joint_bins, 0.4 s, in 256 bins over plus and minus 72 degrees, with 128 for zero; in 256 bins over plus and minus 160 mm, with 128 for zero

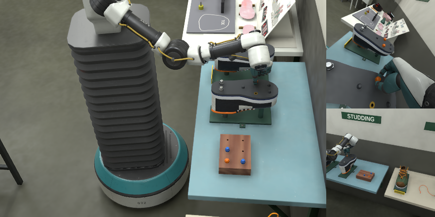R joints 47 20 62 51 -100 -71, 573 -301 182, 0 0 -100, 33 94 0, 4, tips 14 33 124, 16 59 126, 7 44 72, -10 40 64, -21 39 58. Torso joints 441. Base. Camera 264 -1600 1338, -4 71 -70, 100 -2 -8

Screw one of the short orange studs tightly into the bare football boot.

102 124 169 96 153 205 0 129 129 127 128 127 128 128 128 126 128 128 126 128 129 127 128 128 128 128
